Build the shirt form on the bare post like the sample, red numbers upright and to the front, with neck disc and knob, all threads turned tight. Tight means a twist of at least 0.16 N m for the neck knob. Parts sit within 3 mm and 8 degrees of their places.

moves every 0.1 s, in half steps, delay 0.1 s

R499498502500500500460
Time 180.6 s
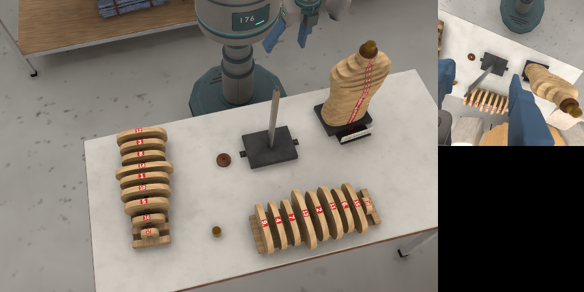C562 R546721447500600500596500529090e520606524

R493504502497498501460
R483516500492494503460
R465540497484484509460
R442564495476474517460
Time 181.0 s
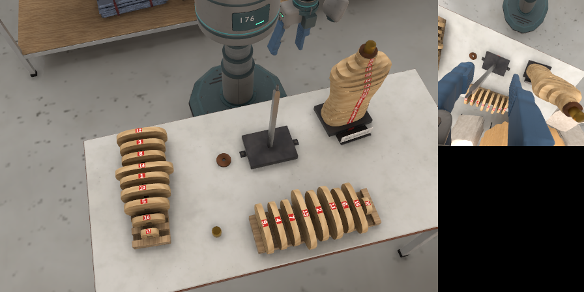C562 R542725447497600494594505534047e520606524

R426584492472464521476
R417592491472456521500
R419590494478452517500
R425582494485452511500
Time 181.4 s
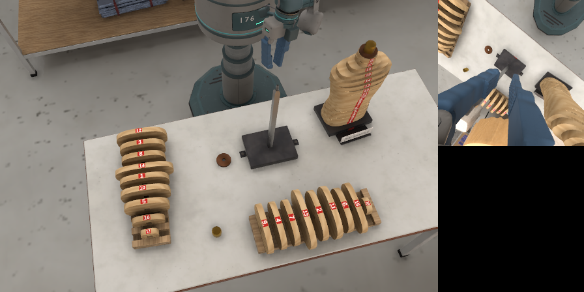C562 R526744445488596475578525557023e519608519

R431572497489454506500
R439564498493458502500
R444558500498460499500
R450552502501464496500
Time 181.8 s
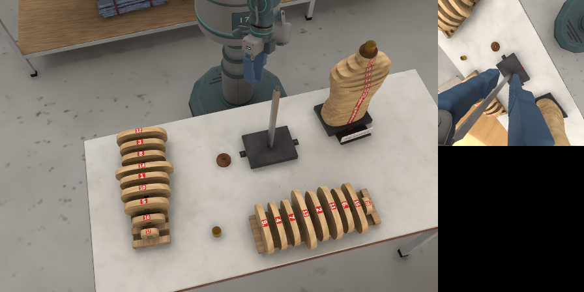C562 R513758444495595468557529577023e513613509

R454544502502470494500
R459536501503474493500
R461534500505474493500
R456540502510468491500
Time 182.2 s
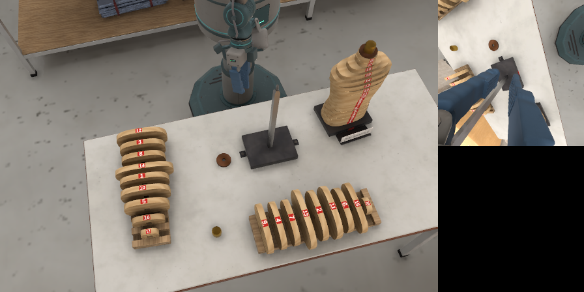C562 R504767444506595469541526588023e503619501

R445548504513460490500
R433556506515454489500
R425560510520450488500
R424560509521446491500
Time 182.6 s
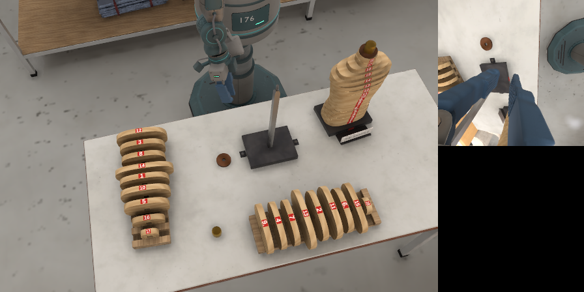C562 R492779444522596484513513598023e488629491

R431552512521452495500
R446540511518464498500
R469520507511478500500
R488508504
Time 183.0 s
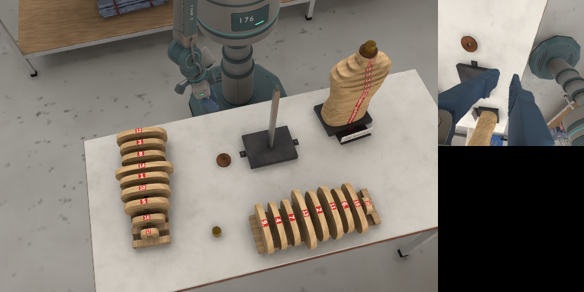C562 R480788446527596503486500599023e478641484

hold
R501498503499500502500
hold
hold
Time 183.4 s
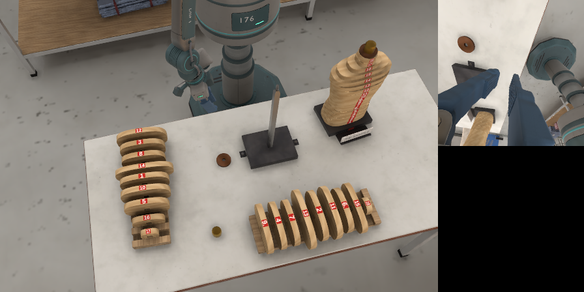C562 R479788446526597504485500599023e478641484

B502497500
B506490500
B511480500
B516469499
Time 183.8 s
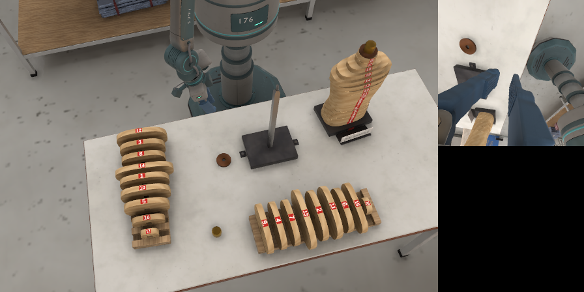C562 R477788443526597503485500599023e475641481

B521460499
B525453499
B529448499
B531443498
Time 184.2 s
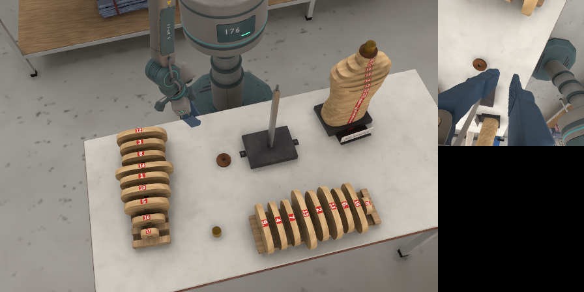C562 R461788427526597503486500599023e460641466

B533439498
B533437498
B533438498
R503496503 B532440499
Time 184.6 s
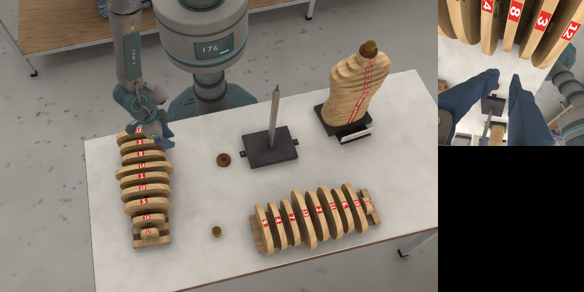C562 R440788407526597503486500599023e439641446

B530444499
B527450499
B524457498
B519465499
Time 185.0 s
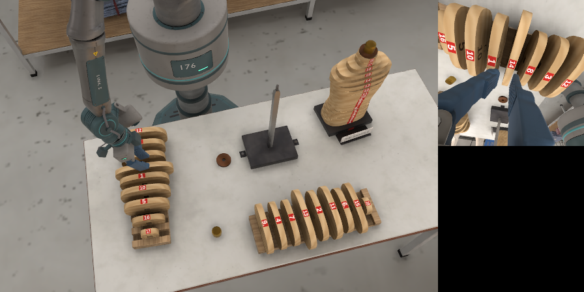C562 R423788390526597503487500599023e423641429

B514474499
B509483500
hold
hold
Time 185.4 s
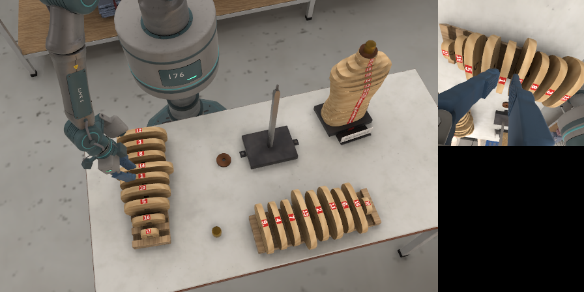C562 R416788384526597503487500599023e416641423

hold
hold
hold
hold
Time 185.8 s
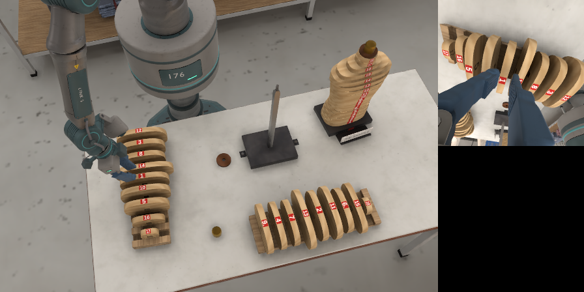C562 R417788384526597503487500599023e416641423

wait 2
R504498501
R506500502
R512502502
R516504502
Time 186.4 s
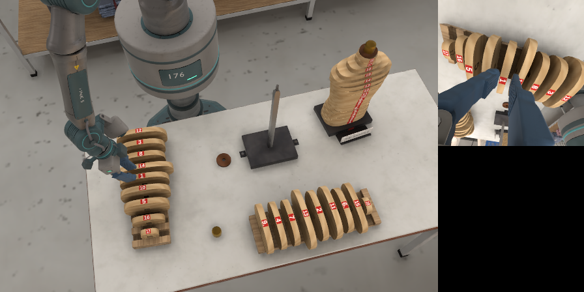C562 R417788384526597503487500599023e417641422

R518504503500498500500
R516508502
R514516503
R512526502
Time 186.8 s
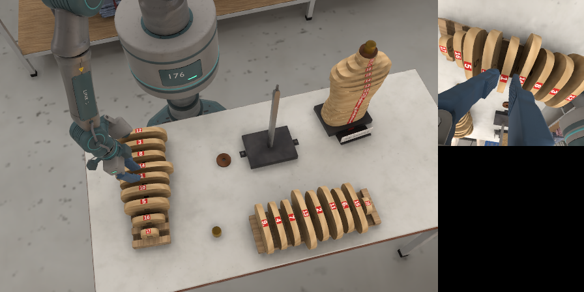C562 R421790384526597504486500599023e418643420

R509532504
R507536503
R504528501
R504518501
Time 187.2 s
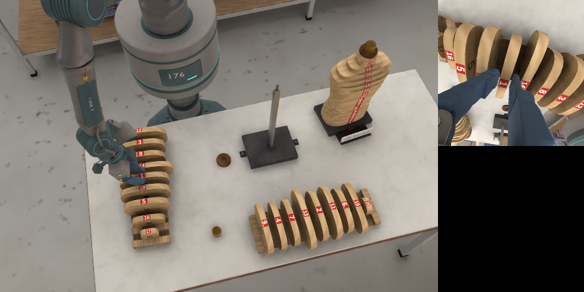C562 R422798384526596504486500599023e418648417

R502506501
hold
R501498503
hold
hold
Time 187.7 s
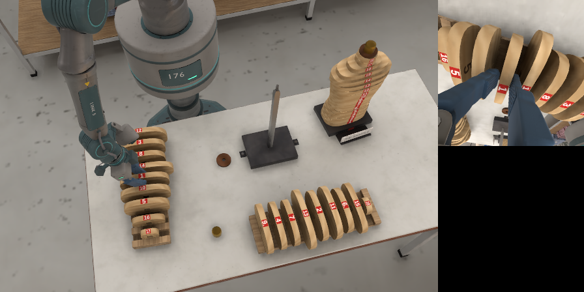C562 R422799384526597504486500599023e418649416

hold
R501496503
R500496504
hold
R501496503
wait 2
R502498501500500500476
hold
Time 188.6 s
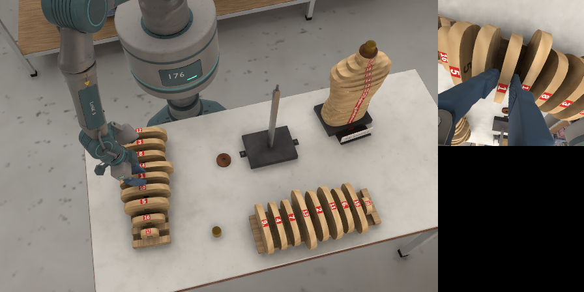C562 R422799384526597504486500599023e418649417

R503498499
hold
R503498499
hold
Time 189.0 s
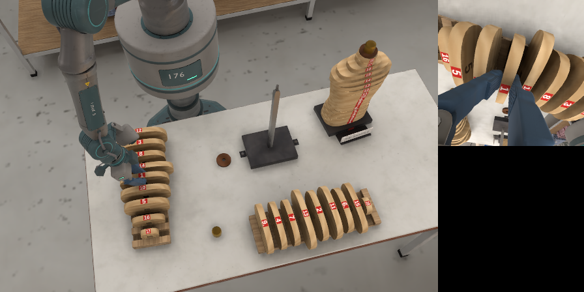C562 R423799384526596504486500599017e418649416

R500496500
R500494500
R502482501
R501464503
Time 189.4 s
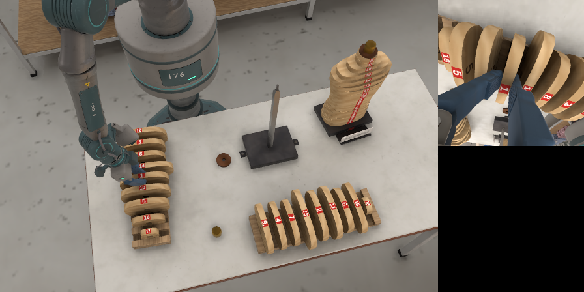C562 R423799383526596504486500599017e418649417

R501434503
R501406503
R508392501499502497500
R517392500500504494500
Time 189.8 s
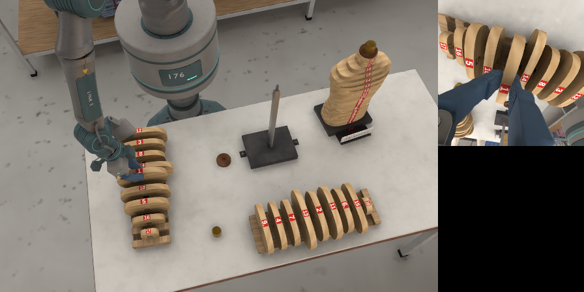C562 R423784383526597503486500599017e421636425

R542400497501512486500
R568410490501518477500
R598418487499526463500
R618420484499532452500
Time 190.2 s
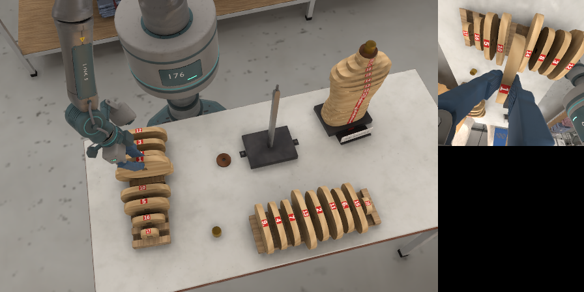C562 R433765382537593500496501600017e426625434

R627418483501536447500
R628416481500536444500
R627412483501536442500
R624410484502536441500
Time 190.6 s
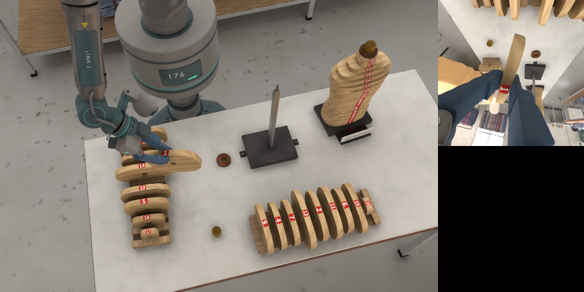C562 R459748378566574487521498598017e430621437

R622408485502534441500
R619406486504534441500
R618404488504534441500
R615404491504532441500
